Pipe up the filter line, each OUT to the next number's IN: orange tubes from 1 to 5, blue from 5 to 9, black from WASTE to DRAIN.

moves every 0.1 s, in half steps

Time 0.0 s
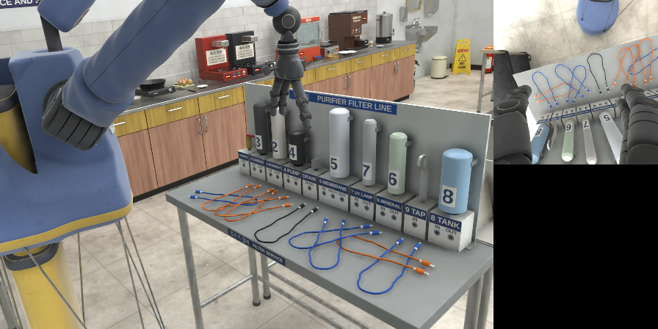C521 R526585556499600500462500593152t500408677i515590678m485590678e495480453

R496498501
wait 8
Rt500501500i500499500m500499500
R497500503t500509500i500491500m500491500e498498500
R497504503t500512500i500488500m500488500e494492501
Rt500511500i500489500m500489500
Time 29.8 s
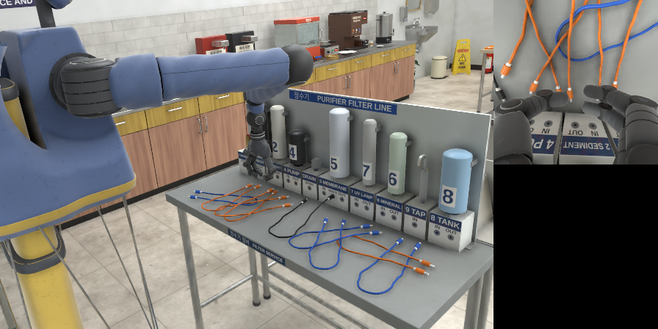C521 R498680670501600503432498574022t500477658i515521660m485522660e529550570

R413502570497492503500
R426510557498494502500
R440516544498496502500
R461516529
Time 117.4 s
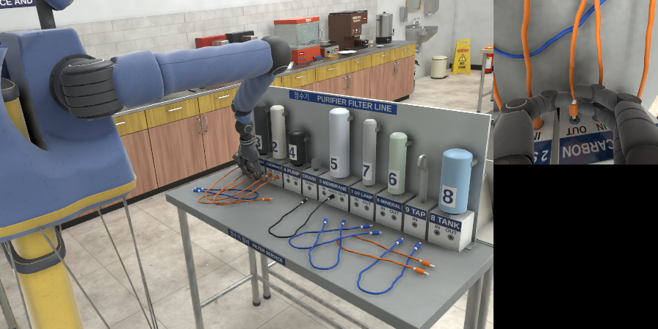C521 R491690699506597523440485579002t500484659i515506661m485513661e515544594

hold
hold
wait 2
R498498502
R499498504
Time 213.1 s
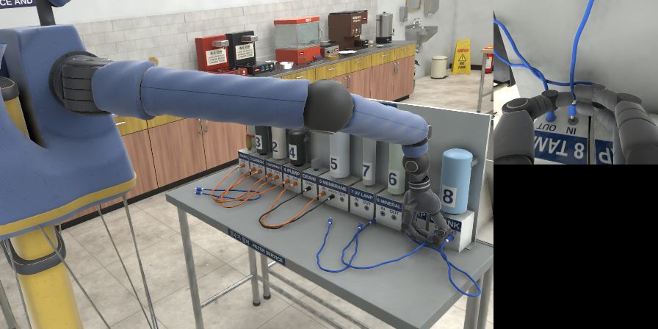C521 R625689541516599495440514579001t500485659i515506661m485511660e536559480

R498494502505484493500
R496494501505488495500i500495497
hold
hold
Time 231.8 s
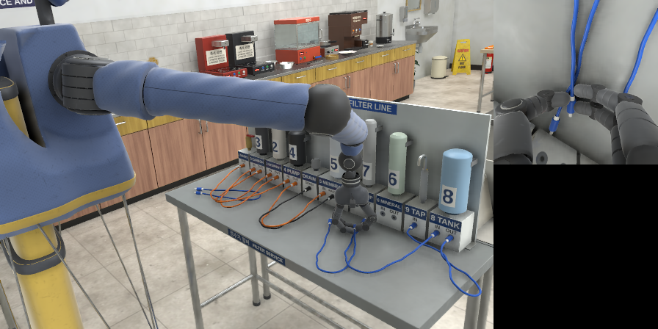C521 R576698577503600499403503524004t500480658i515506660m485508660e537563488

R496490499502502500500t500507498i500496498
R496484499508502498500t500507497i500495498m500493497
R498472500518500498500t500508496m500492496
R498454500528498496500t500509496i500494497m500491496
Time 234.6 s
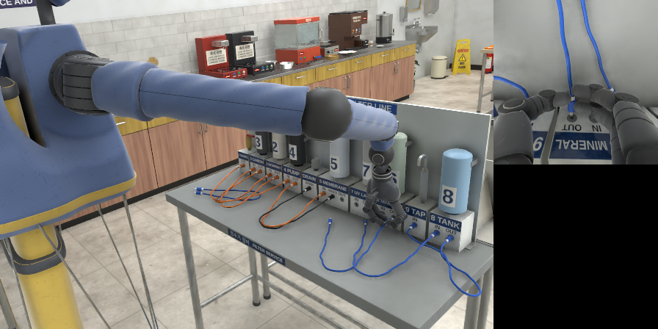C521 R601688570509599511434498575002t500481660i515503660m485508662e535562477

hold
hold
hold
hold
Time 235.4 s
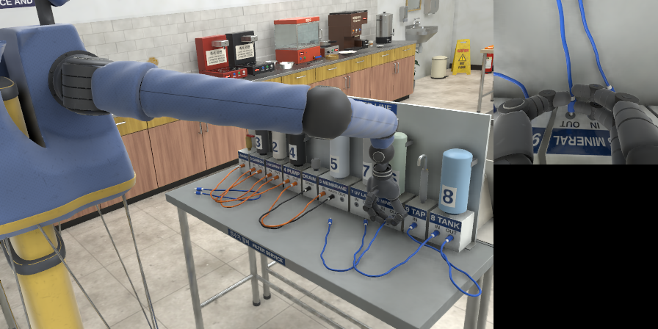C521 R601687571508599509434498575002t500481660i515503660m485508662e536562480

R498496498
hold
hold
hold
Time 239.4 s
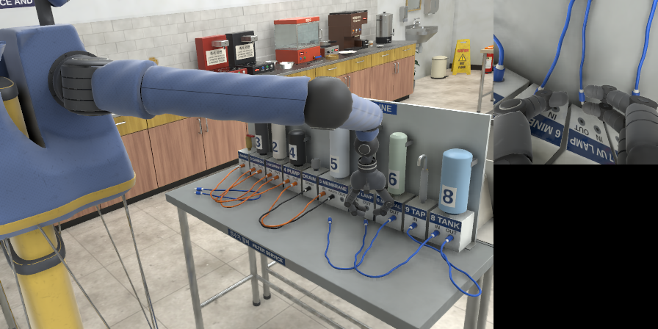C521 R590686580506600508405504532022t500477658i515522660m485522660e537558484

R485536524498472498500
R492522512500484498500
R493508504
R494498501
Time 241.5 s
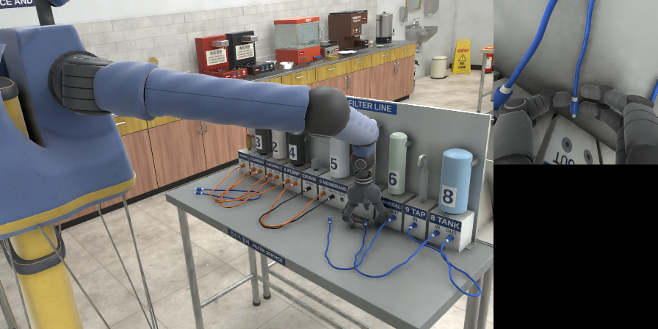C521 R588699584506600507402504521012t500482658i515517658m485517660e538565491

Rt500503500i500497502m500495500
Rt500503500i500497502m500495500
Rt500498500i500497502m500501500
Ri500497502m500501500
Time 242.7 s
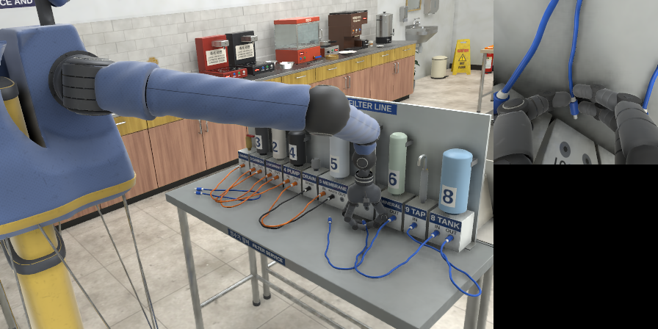C521 R587699582500600503402500522006t500481658i515504659m485515660e538565494

R485502489493500508500t500506498i500499499m500496498
Rt500509496i500497497m500493497
R494496499t500509496i500495497m500493497
R496492499500500500500
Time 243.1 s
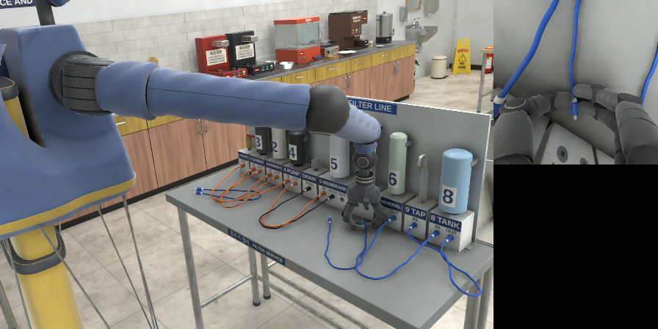C521 R585699581498600501402498522003t500484658i515505659m485513659e538565496

R496482499506500499500t500507497i500495498m500494498e499492484
R496470499515500495500t500504498i500497499m500496499
R494450499527504492500
R492434500537510490500
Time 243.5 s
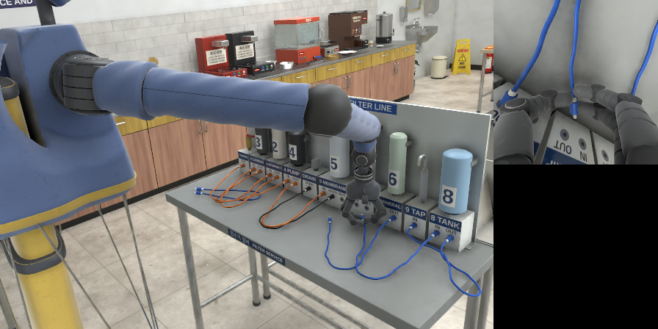C521 R585693582502599512403499523003t500484658i515505659m485513660e537562484

R482432504535532490500t500505498i500496499
R471444508525556493500t500506497i500495498m500495498
R467470517510568498500t500507496m500494497e491508475
R472496522495570505500t500508496i500494497m500493497e510512537
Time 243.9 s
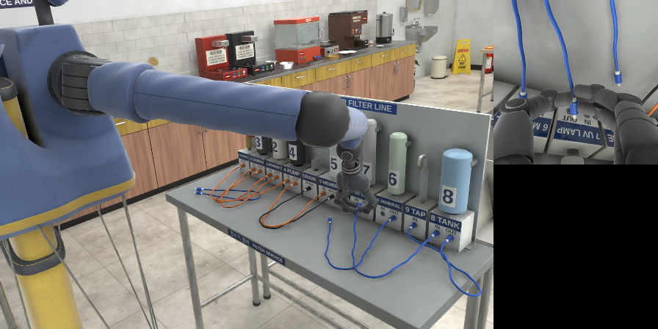C521 R580682584516596523421498562002t500484659i515505660m485513660e532562467

R490520531486554513500t500509495e524514585
R511530532483534518500e526516603
R518524525487516515500t500509495i500494496m500493496
R513516514491504508500
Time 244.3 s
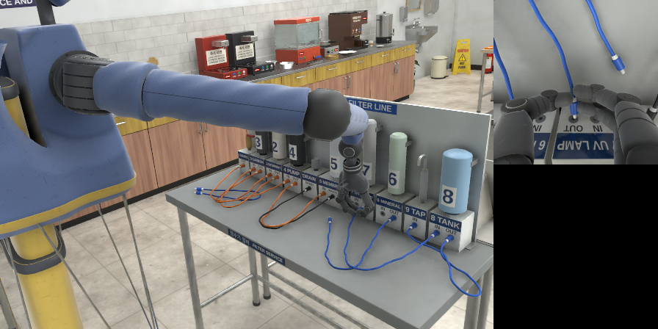C521 R582688589510599511438498578001t500485658i515505659m485513660e536565484

R505506503495500503500t500507497i500496498m500494498
Rt500504498i500497499m500496499
hold
hold
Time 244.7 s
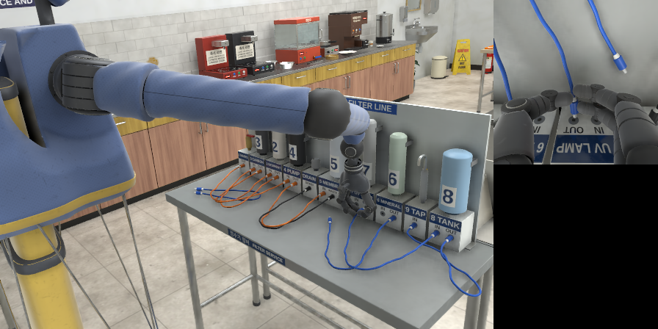C521 R583689590509599509438498578002t500484659i515505660m485513661e537565488

hold
hold
R501496506502508498500
R502496510502516498500
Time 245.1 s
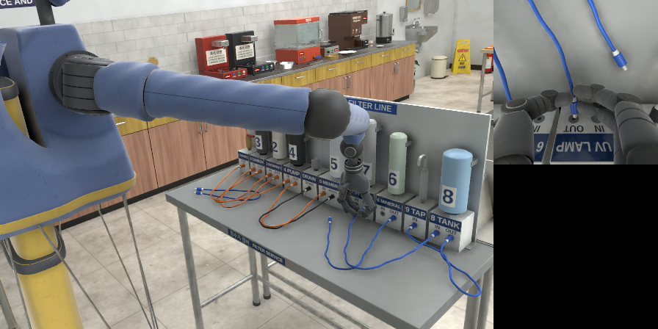C521 R583689591510599509441498581002t500484659i515505660m485513661e537566489

R501498506502512500500
hold
R498496500
hold
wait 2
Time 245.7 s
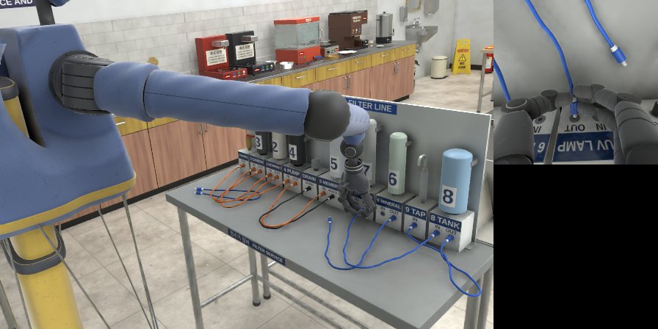C521 R584689591510599509444498583002t500484659i515505660m485513661e537566489

hold
R498494500500502498500
R498494502
R501498504
R503500505
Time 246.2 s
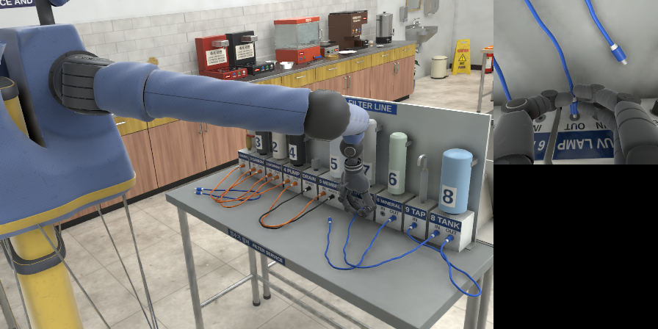C521 R584689592511599509444498583002t500484659i515505660m485513661e537566489

R503500505
R504496507
R504494509
R504490509t500506497
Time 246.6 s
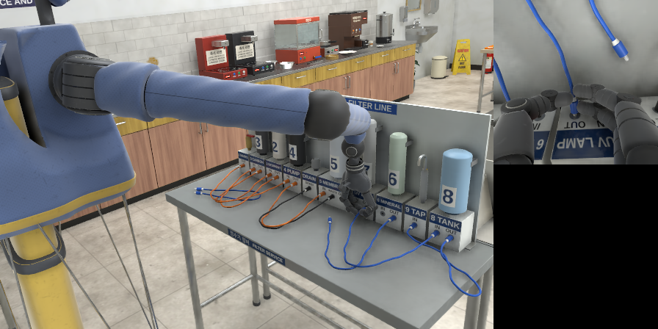C521 R585689593510599509444498583002t500484659i515505660m485513661e537567491

R504490511i500496498m500495498
R504492511t500508496i500495497m500494497
R506492511i500494497
R509492512t500509495m500493496
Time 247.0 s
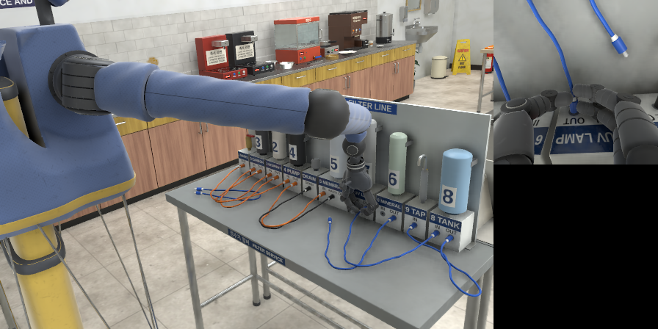C521 R587689594510599509445498583002t500484659i515504660m485512661e538566493

R509494512t500510494i500493496
R509492512m500492496
hold
hold
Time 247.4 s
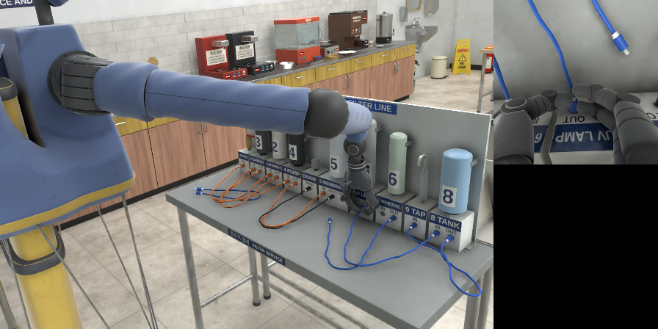C521 R587689594510599509444498583001t500484659i515504660m485512661e538567494

R502492508
R499492504t500507496i500500498m500496497
R497492505t500499499i500510500m500504499
R497490505t500494499i500517500m500509499
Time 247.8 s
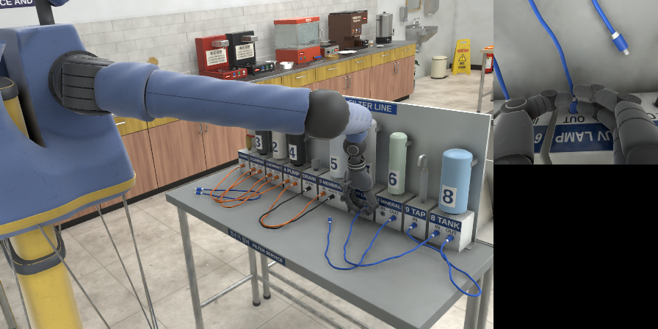C521 R587689595511599509444498583003t500483659i515506659m485512660e538567493

R495478503t500493499i500517501m500510500
R489468498500498500500t500494499i500510501m500510501
R471460490498488502500m500508501
R452458484497472503500t500499500m500503500
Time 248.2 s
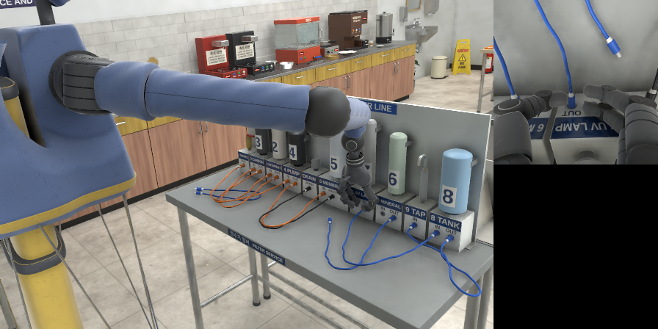C521 R584683594510599510441498581023t500476658i515521660m485523660e538564490

R434472488493450506500t500501500m500499500e502476489
R423492492490434508500
R422510500488430509500m500498500
R431526501489436506500
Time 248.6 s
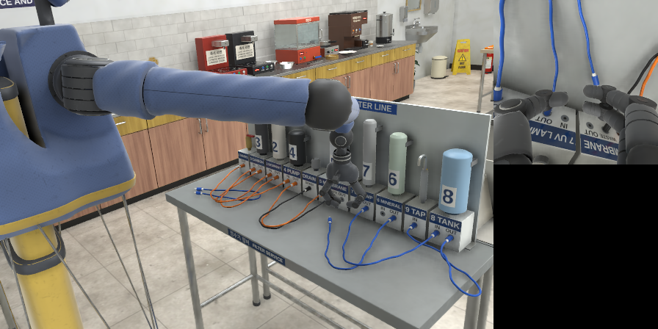C521 R569681592502600506412499547022t500477658i515521660m485522660e538560489

R445538500491450504500
R458540497493464504500
R473532498496476501500
R484520499498486500500
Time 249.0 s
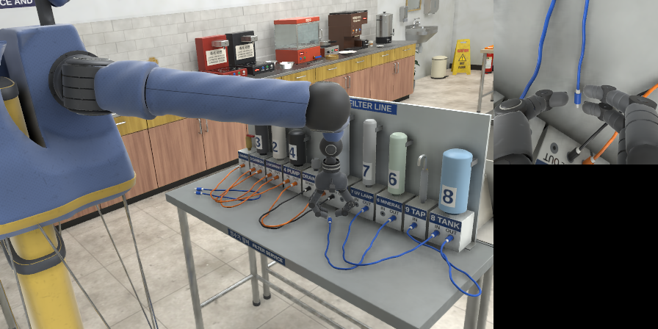C521 R560690591499600501402499518022t500477658i515521660m485522660e538563493

R492506500
hold
hold
hold
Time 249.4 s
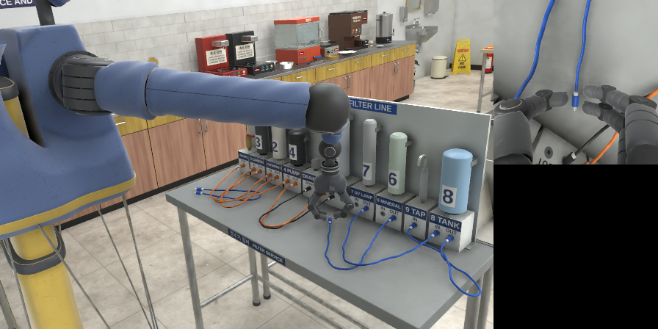C521 R559691591498600501401498516022t500477658i515521660m485522660e538563493

R495508505
R491522508e501508516
R491528506e499514516
R495526503
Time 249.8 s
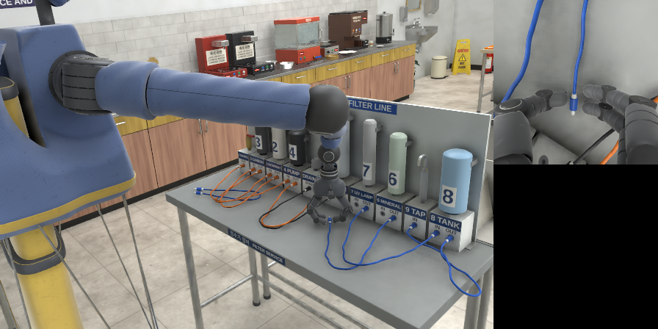C521 R558696592498600500401498516022t500477658i515521660m485522660e538565496

R496520501
R498514498
hold
Rt500500501
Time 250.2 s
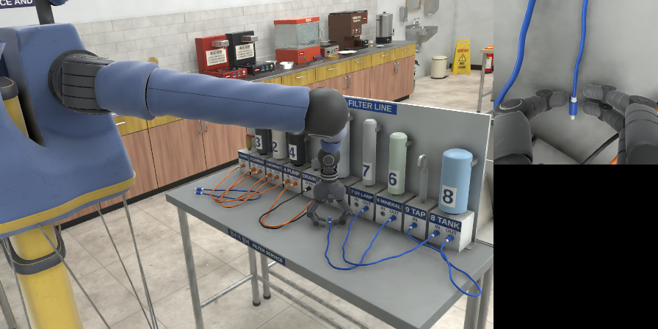C521 R558699592498600501401498516022t500477658i515521660m485522660e538567496

hold
hold
R496502499500498500500t500504500i500496500m500495500
hold
Ri500496500
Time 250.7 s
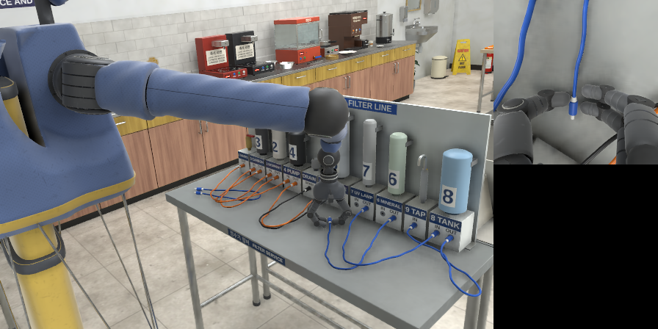C521 R558699592498600501401498515015t500481658i515518659m485518660e538567496

R498502498t500503501i500496501m500495501
Ri500496501
Rt500503501i500496501m500496501
Rt500498500i500495500m500499500
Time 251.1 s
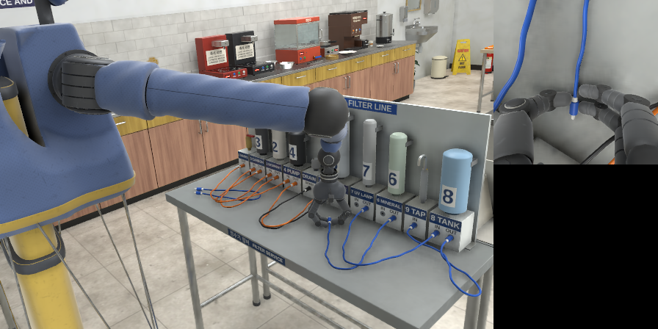C521 R558699592498600501401498515009t500483658i515514660m485514660e538567496

Rt500498500i500495500m500501500
Ri500495500
Ri500496501m500501500
Ri500496501
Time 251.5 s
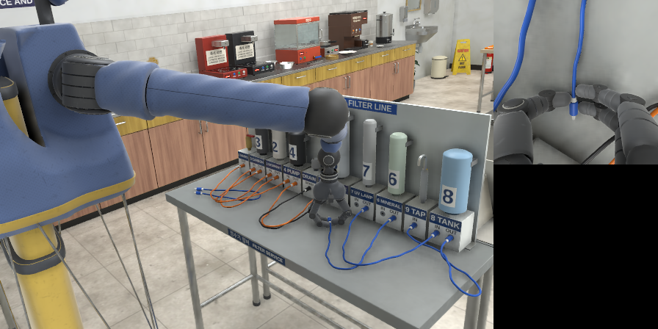C521 R558699592498600501401498515007t500481658i515508659m485515660e538567496

Ri500496501
Ri500496501
Rt500501500i500501500
Rt500504499i500499499m500497499
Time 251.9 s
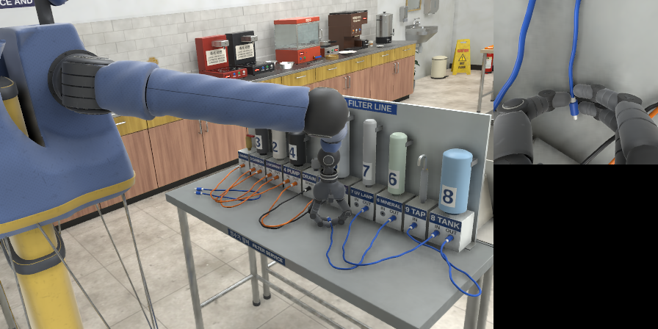C521 R558699592498600501401498515006t500481658i515505659m485515660e538567496

Rt500508498i500497498m500495498
R496498499t500509496i500494497m500493497
R496492499500502500500
R498482498506502499500m500493497
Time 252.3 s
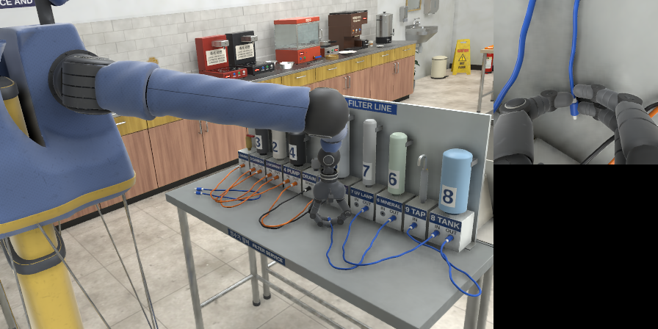C521 R558698592498600501401498516002t500484657i515505659m485513659e538567496

R498468500516502497500t500505498i500496499m500496499
R498448500529504494500t500504499
R504432499538512488500i500497499m500497499
R516434501531538483500t500505498i500496498m500496499
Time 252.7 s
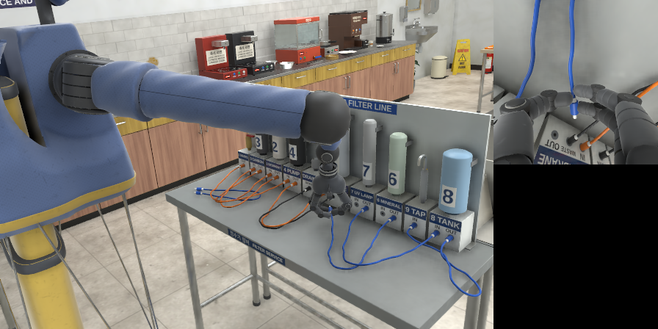C521 R560687593507597522403501524003t500484658i515505660m485513660e535564477

R529450504517562482500t500506497i500495497m500495498e490496461
R537476510497572486500t500507496i500494497m500494497e511498532
R542500514484574493500t500508496m500493497e524506591
R546516523476560503500t500509496i500493497
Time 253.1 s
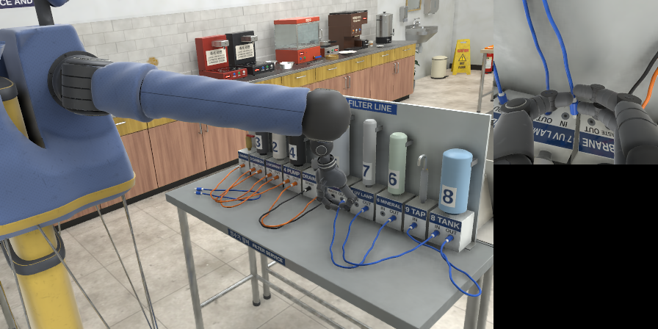C521 R569684595523597510429510569002t500485658i515505660m485513660e536564482

R544524525476540511500m500493497
R531520522482520512500i500493496
R517514515488508509500t500509495m500492497
Rt500508496i500494497m500493498
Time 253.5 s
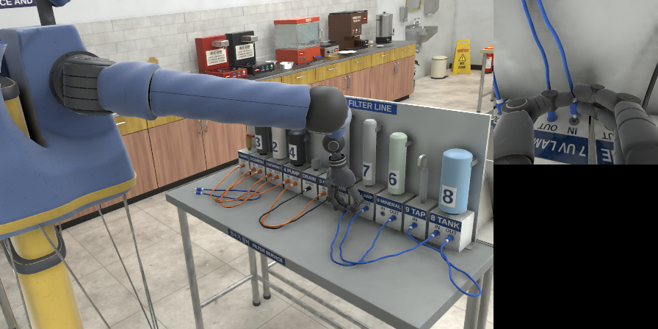C521 R576689598516599495438513578001t500485659i515505660m485512660e539567502

R498498502t500507496m500494498
Rt500504497i500496498m500496498
hold
Rt500505497
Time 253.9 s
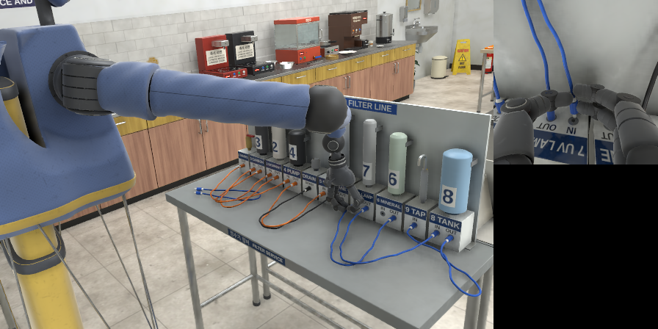C521 R576689598516599495438514577002t500484659i515505660m485512660e539567504

hold
hold
R496494501507506492500
R497494503511512485500
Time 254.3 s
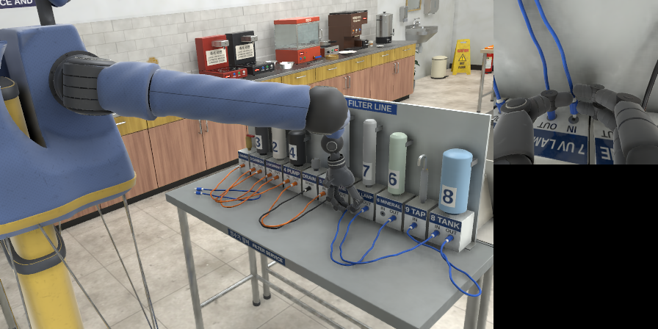C521 R576689599520598497441514580002t500484659i515505660m485512660e539567503

R498496502508508490500t500506497
R501498504
hold
R498498502
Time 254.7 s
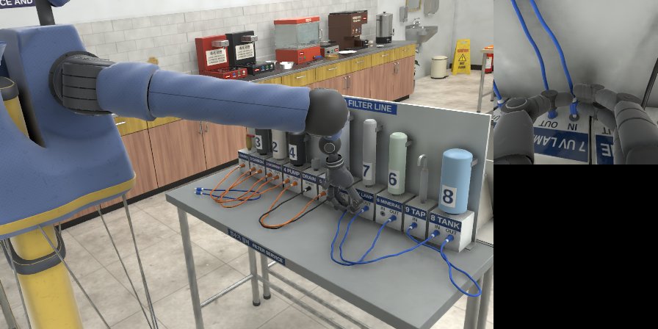C521 R576689599522598499443514581001t500484659i515505660m485512660e538568500

hold
hold
hold
R498496500500502498500
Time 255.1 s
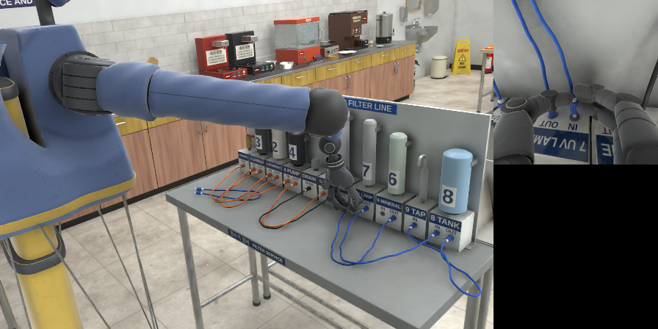C521 R576689599522597499444514581001t500484659i515505660m485512660e538568500

R498498500
R500500502
R503502503
R503500505
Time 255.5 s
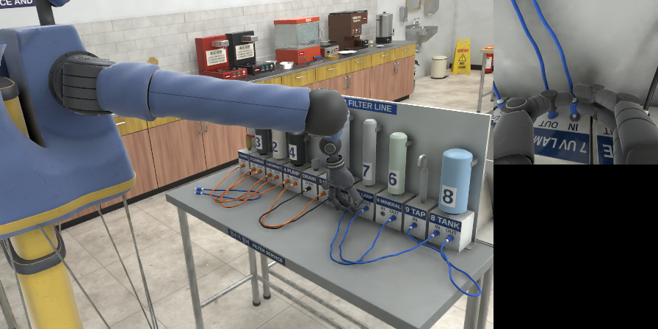C521 R577690600523597499444514582001t500484659i515505660m485512660e538568501

R503498505
R504494507
R504492507
R506490509
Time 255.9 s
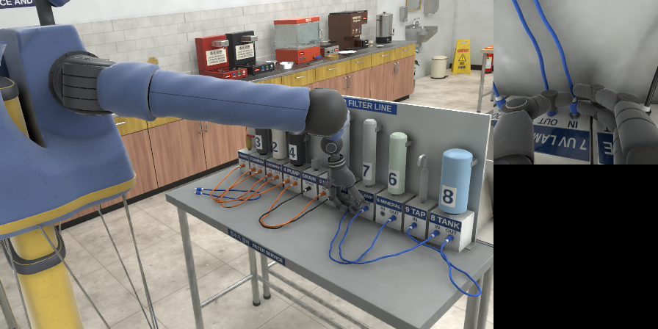C521 R578689601523597499444514582002t500484659i515505660m485512660e538568503

R506492511t500507497i500495498m500495498
R504492511t500508496i500494497m500494497
R506492511m500493497
R509492512t500509495i500493496m500493496
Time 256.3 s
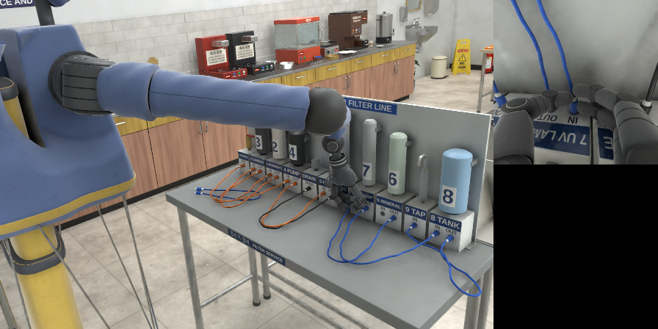C521 R580689602523597499444514582001t500484659i515504660m485513661e539568504

R507494513t500510494m500492495
R506492511i500493496
R506492511m500492496
hold
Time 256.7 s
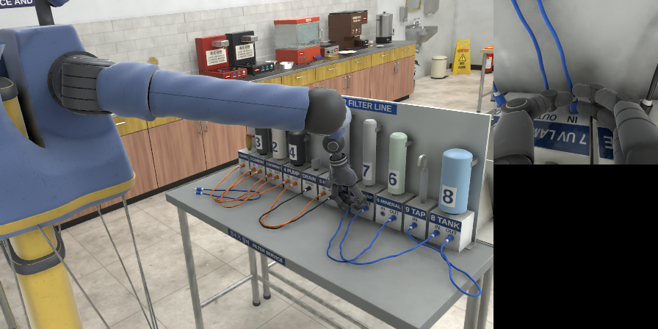C521 R580689603523597499444514582001t500484659i515504660m485512661e539568505

R506492511i500493496
hold
R504492509t500509494i500495496m500493496
R499492506t500503497i500503499m500499498
R497492503t500496499i500513500m500506499
Rt500493499i500517500m500509499
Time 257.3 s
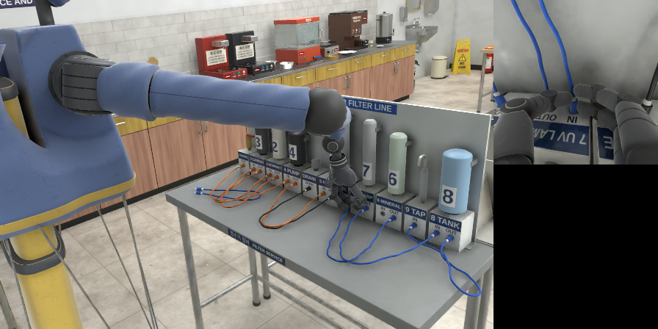C521 R580689603523597499444514582005t500483659i515507660m485513660e539568504

R495486503t500493499i500516500m500510500
R492472500t500495500i500508500m500509501
R478460501500496500500t500499500e502480491
R448456507500486502500m500504501
